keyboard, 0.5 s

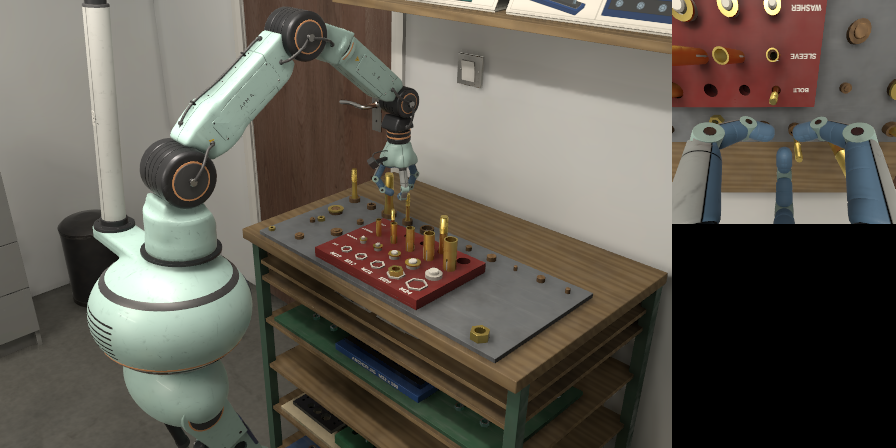R 139 741 1674, 1 100 0, -19 0 98, 24, tips 0 -20 133, 17 10 133, -17 10 133. Base. Camera 1681, -1 44 90, 100 3 0

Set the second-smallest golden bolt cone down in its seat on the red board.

> d27 f10 w49
